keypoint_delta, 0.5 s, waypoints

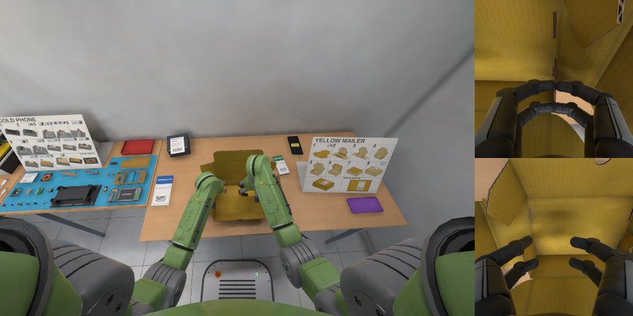R 73 777 352, -1 100 8, -100 0 -6, 55, tips 19 -40 142, 18 32 135, -18 31 135, -18 -32 135. L -108 802 382, -1 92 39, -100 0 -4, 0, tips 19 8 131, 18 -5 132, -18 -6 129, -18 5 128. Base. Head 0 55. Camera 864, 0 82 57, 100 0 0

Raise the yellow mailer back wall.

R500501501476499499524499501t500514493i500485491m500486491r500514490 L500501501500499500500499500t500493495i500512490m500511495r500489496 B500500500
